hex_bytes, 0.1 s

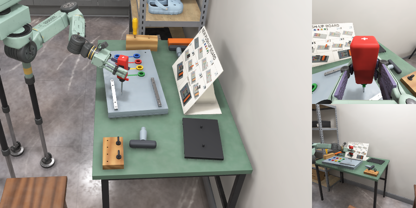R -84 968 1388, 91 34 -25, -27 0 -96, 41. Base. Camera 1197, 4 64 77, 100 -6 0

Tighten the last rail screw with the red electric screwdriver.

7D87A57986BB7FF874BAE800800800
